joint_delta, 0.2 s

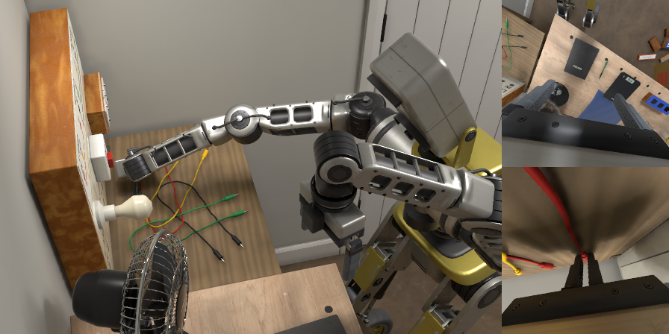R joints 81 38 -117 26 66 -75 104, 512 -635 17, -17 -73 -66, 97 -23 0, 10. L joints 151 12 -131 49 -32 115 -153, 437 162 472, 0 0 -100, 0 100 0, 110. Torso joints 360. Base. Camera 870 705 1367, -33 -61 -72, -87 50 -2

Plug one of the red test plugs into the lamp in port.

R500500500501500500500490 B500500500
